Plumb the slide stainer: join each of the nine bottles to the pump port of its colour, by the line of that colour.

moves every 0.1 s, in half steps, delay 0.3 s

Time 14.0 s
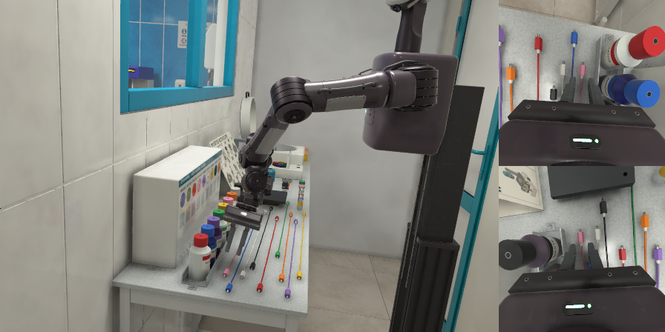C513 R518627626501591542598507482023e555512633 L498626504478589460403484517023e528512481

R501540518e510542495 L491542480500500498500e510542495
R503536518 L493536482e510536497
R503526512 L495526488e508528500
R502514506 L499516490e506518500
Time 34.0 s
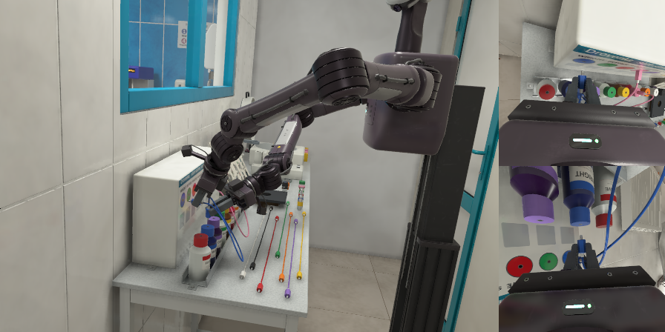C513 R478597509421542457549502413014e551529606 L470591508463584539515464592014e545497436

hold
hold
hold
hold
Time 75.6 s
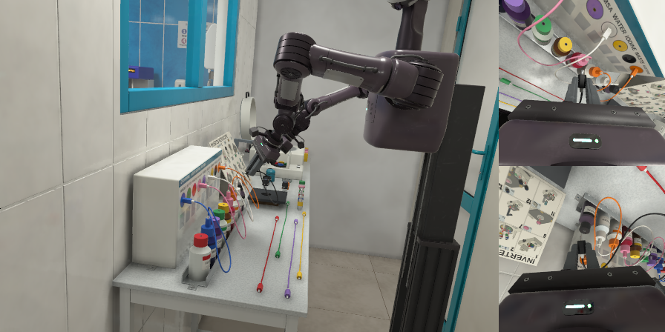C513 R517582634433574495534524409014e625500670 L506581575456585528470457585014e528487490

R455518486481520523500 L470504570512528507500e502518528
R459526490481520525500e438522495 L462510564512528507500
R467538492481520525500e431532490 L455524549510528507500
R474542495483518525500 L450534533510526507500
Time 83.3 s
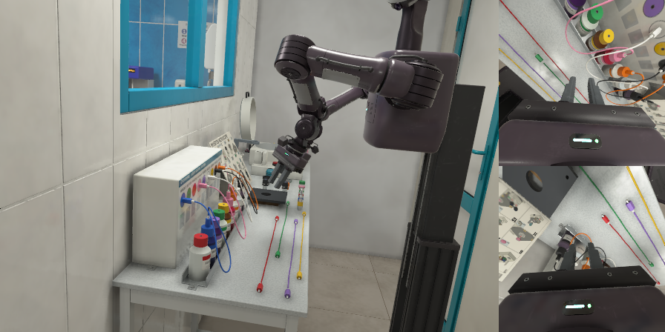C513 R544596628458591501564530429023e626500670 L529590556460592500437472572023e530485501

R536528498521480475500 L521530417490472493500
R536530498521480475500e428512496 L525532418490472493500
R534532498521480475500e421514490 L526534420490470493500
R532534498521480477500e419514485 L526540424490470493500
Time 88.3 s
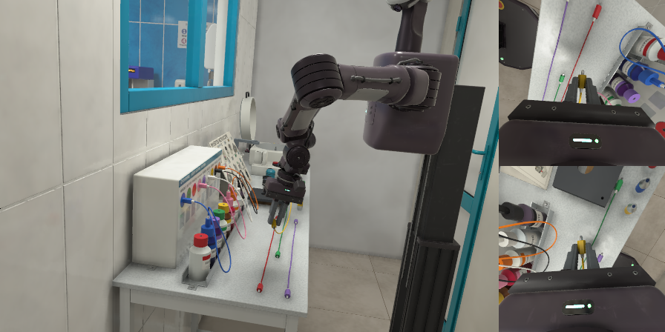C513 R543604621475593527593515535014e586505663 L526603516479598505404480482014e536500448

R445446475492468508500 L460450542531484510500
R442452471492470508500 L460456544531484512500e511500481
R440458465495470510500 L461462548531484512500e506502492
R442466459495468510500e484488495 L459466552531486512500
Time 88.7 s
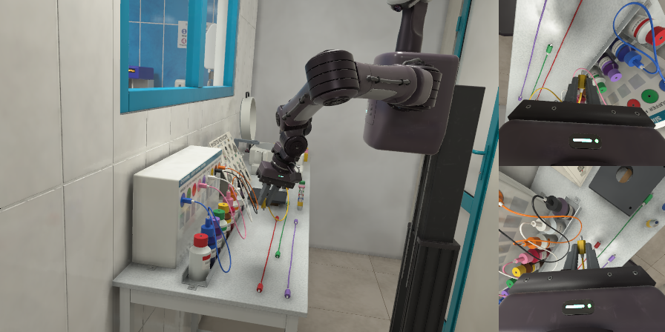C513 R532592617464592515581522555014e592500666 L517592524469592523409478466014e542498440

R439472455494468508500 L457472554531484512500
R439480449492470508500 L457482558531484512500
R441488445492470508500 L457490560531484512500
R443494445495470510500 L459496560531484512500
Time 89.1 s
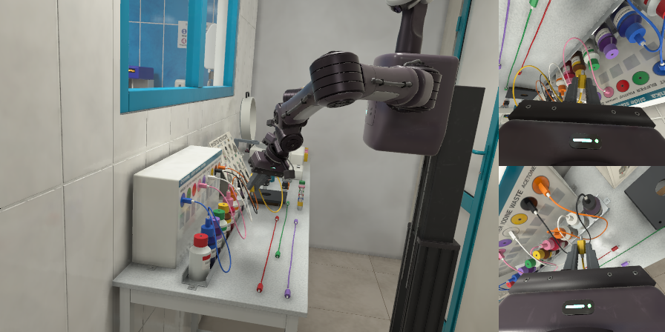C513 R518583609456590502564530571014e592498666 L508584536457582539416480450014e544499437

R441496447495470510500 L461500560531484512500e482534533
R439502449492470508500 L461510558531484512500
R437510455492468508500 L461522556531486512500
R436524470495468510500 L466544542531486512500
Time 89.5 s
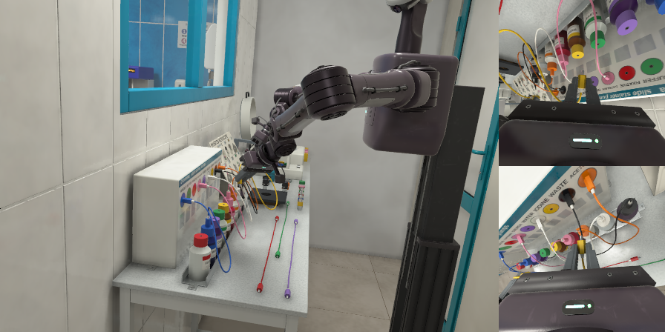C513 R503581596451586485541538583014e583498661 L496582551444565551426487434014e540507443

R437534484494472508500 L472556528529484512500
R448536497494482506500 L483560513521488509500e496556544
R464530504496490504500 L490552505512494505500e498540534
R484516503 L498530500506498504500e499524520
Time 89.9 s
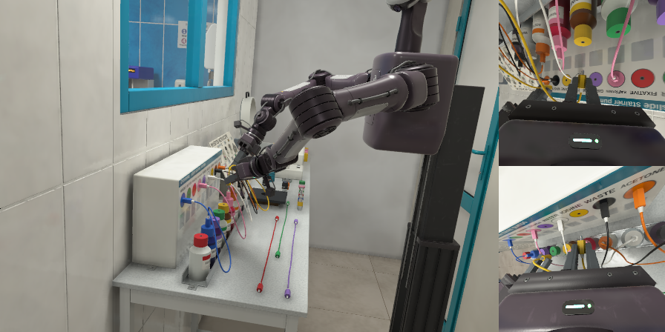C513 R490585589452583471521543588014e577500658 L489589560434550556434496425014e538516450

hold
hold
L504500498
R502500500
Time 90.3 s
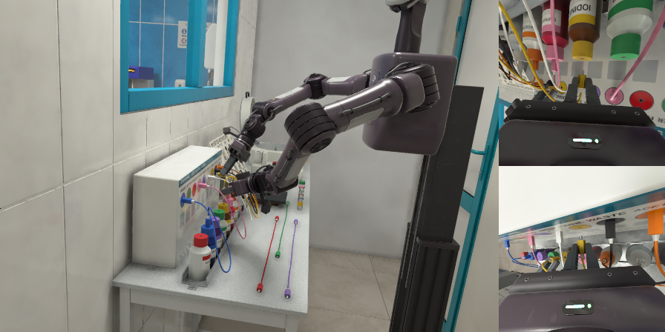C513 R482590589452581466513546588014e572504654 L486598561429542557437500422014e538525456

hold
R502500500 L502500502
R504500502
hold
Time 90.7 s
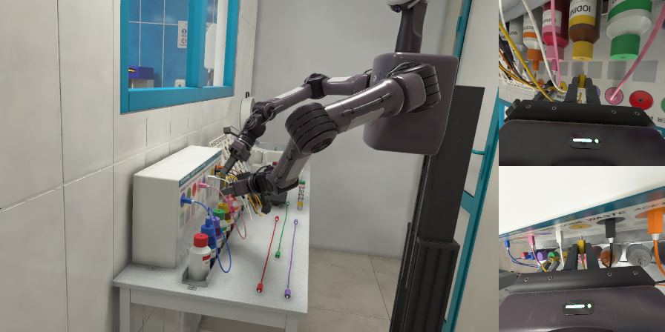C513 R483590589452581466514545588014e572504654 L486598561429542557437500422014e538525456

hold
R502498498
hold
hold
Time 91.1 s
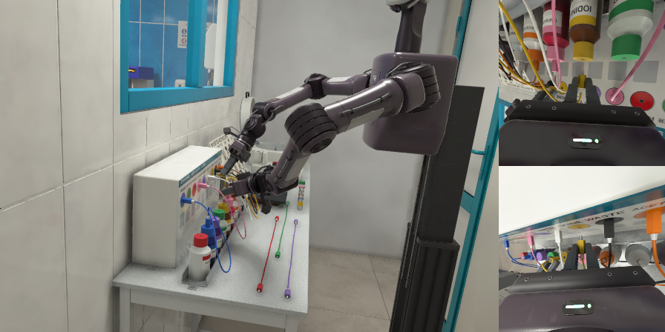C513 R483591590452581466514545588014e573504654 L486598561429542557437500422014e537525457

R494498498 L504510500
R486496499502498502500e481494485 L506520500502500498500
R486496501 L504520500
R488498501 L502514498
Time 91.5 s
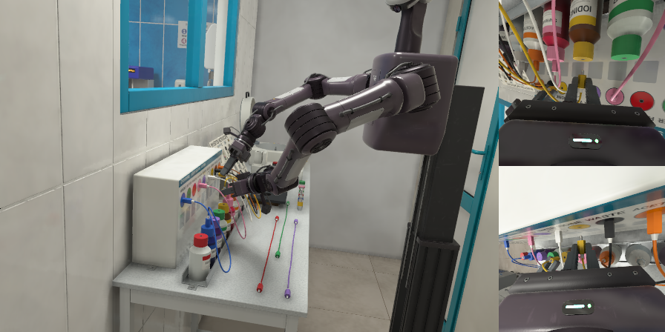C513 R482591590452581466514545588014e572504654 L486599561429542557437500422014e538526457

R488498501 L502514498
R488496501 L502514498
R492498500 L504520496496500498500
R492500500 L504532494494500494500
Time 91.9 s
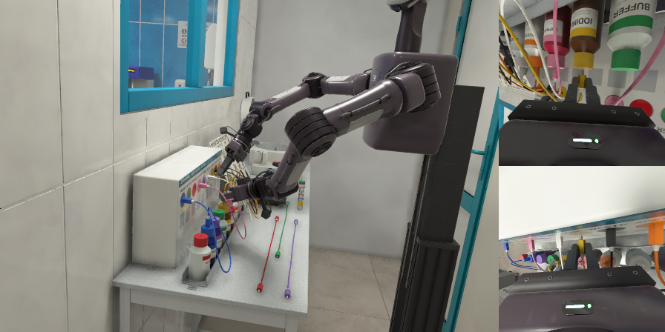C513 R479591590452581466513545589014e570503653 L487603561430543557437501422014e538528458

R490500503 L505544490494500492500
L505552488491502490500e499508510
R490502503 L505552488
L505548488
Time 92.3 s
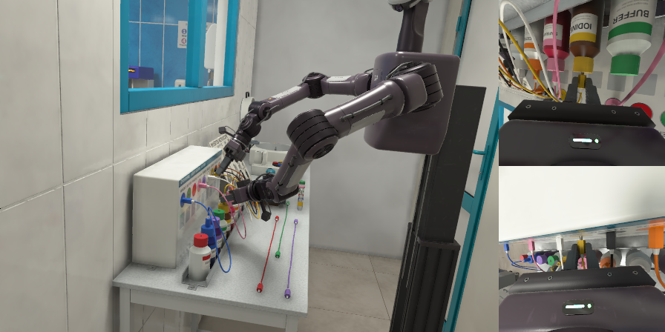C513 R478591590452581466512545589014e569503651 L487604561430543557437501422014e538529459

R490502503500502500500
R488500503 L505546490
R478498505500502502500 L502534492492500492500
R466494508500504506500 L498520496496500496500
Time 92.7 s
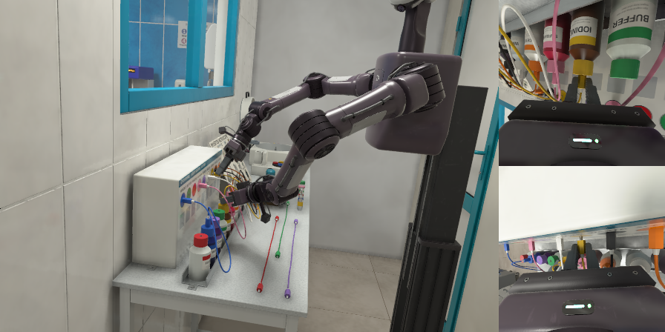C513 R478591590452581466512545589014e569504651 L487605561430542558437501422014e538529460

R457492510500506508500 L492512498
R447488513501508510500 L490506501498500498500
R447488515 L490506501
R453488513 L490506501
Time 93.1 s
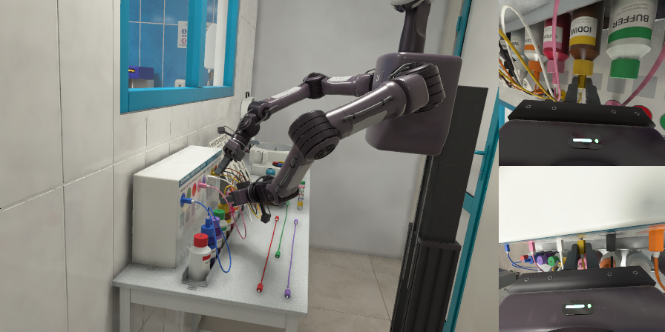C513 R477591590452581465513545588014e568504650 L487605561430542558437501423014e538530460

hold
R457488512
R470492510500504508500 L494504500
R486494505500502506500 L498500500
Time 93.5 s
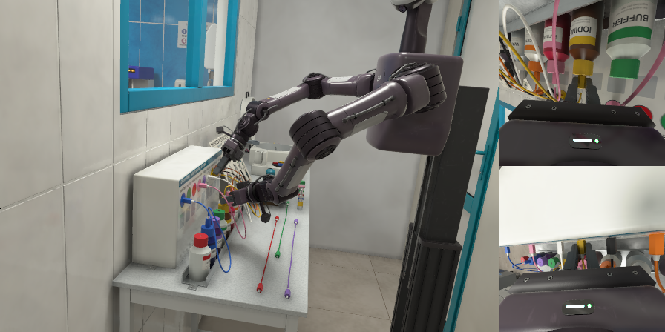C513 R476591590453581466513545588014e567504649 L487605561430542558437501423014e538530460

R498496500500500504500 L502496500500498500500
R506498498500500502500 L504494500500498502500
R506498498 L502492500
R506498498 L502492500502500502500
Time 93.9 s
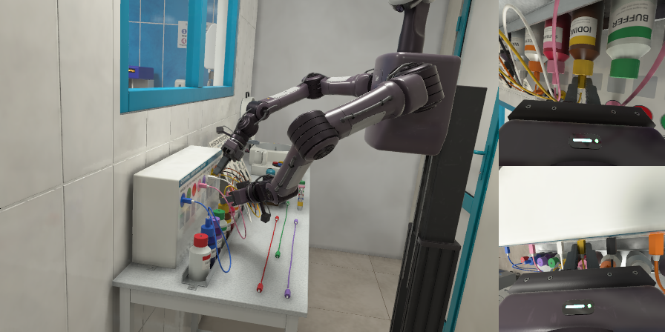C513 R476591590453581466513545588014e568504651 L487605561430543557437501422014e538530459

hold
hold
R506498498500498500517 L502492500502500502517
hold
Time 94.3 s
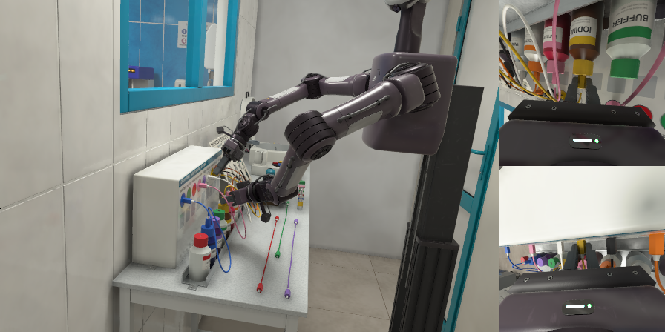C513 R476591590452581466513545588014e569504651 L487605561430543557437501422014e538530459

hold
hold
L506502496
hold
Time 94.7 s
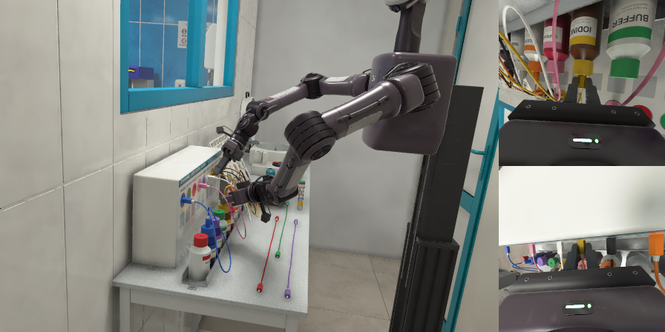C513 R476591590452581465513545588015e569504651 L486605562430542557437501422018e538530459

R506490504 L511496489
R517472511500502500500 L531484474e503484478
R533456516502510498500 L548472461494502498500e506470460
R547450517506520496500 L560464455486508495500e509456445
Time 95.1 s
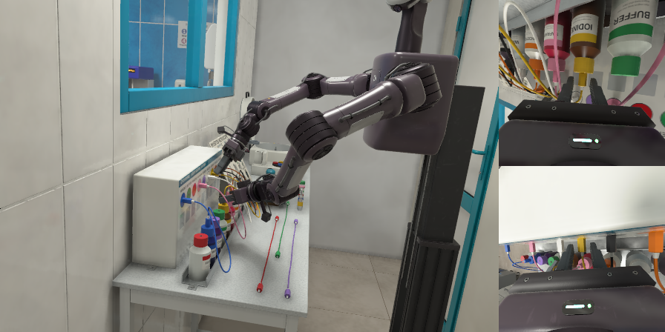C513 R477590590453581465512545588031e569504651 L487604561430542558437501422031e539530459

R557456515506528494500 L561464450477512491500e511444441
R563470511506532492500 L553470453471516490500
R564484506505532490500e508482506 L548476457469518490500
R566494502507530490500 L544480457467516488500
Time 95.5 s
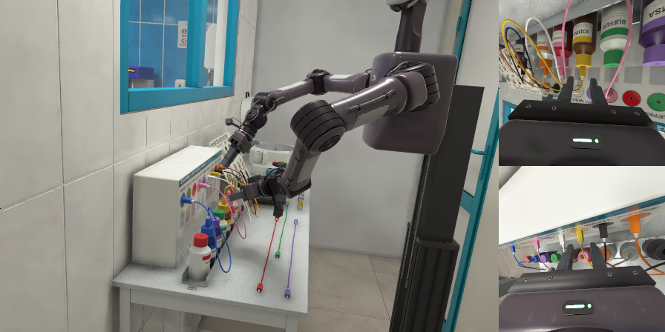C513 R485581594451583472523543588031e575500656 L498598553433548557434497425031e540523450

R568500500508530492500 L541486452467516488500
R570500498506532492500 L541490448467518488500
R572502500505532490492 L539496444467516488492
R570506500507532490500 L535500440467516488500e505462490
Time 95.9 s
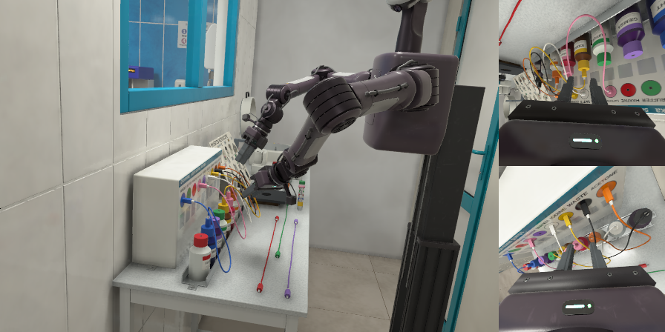C513 R499578595452587488546537581031e579496659 L508593544445566551425487436031e543511439

R568512502508532492500 L531506438467516488500e502464498
R566518502506532492500 L527512438467516488500e496472498
R566524504505532490500e466492474 L524518437467516488500e494478504
R564528506505532490500e458482464 L522518437467516488500
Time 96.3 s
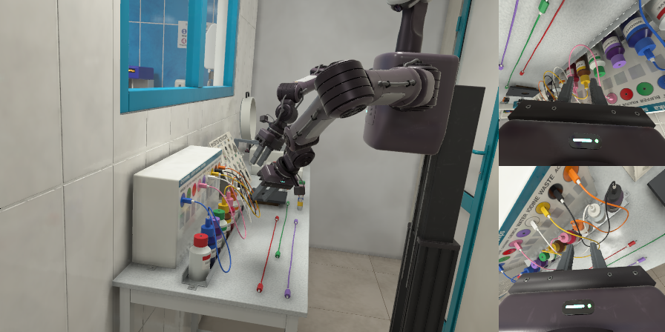C513 R514579596457590503566529569031e577495657 L516592531457581540416480450031e547503434

R561532509508532492500e456476458 L523518439467516488500
R557536509508532492500e455476454 L523518439467516488500
R555542509506532492500e457476450 L523522439467516488500
R551546511506532492500e459488450 L521520439467516488500
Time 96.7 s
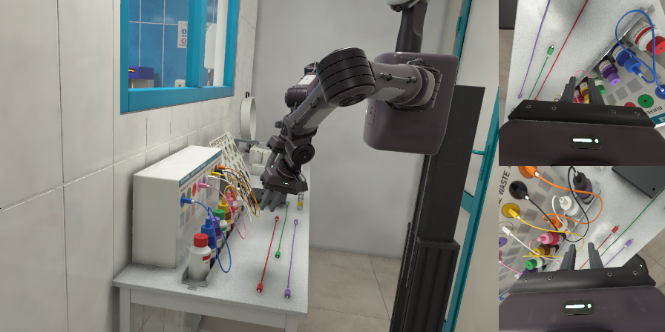C513 R528585597465592517582522552023e570493652 L521596518469592524409478466023e547497434

R547548513506532492500e466510458 L523520443469516488500e483504519
R547552513505532490500 L523524445469516488500e485520517
R545552512505530490500e474536467 L525532447467516488500
R541554510506530492500e472528460 L525536451467518490500
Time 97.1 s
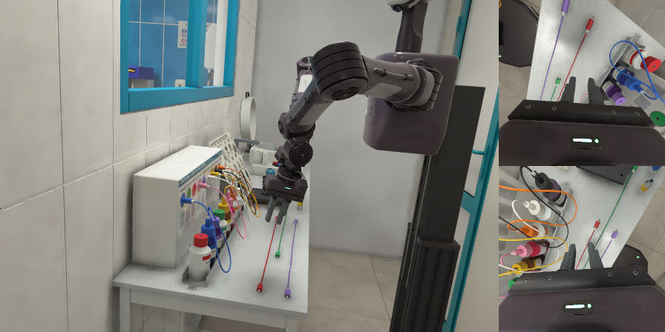C513 R540596600478593529595514529023e559490639 L526601503481598502403481485023e544495437

R539556510506532492500e476530463 L525540454469518490500
R537556510506532492500 L526544458469516488500
R535560510506530492500 L524548463467516488500
R533564510506530492500 L524554469467516490500
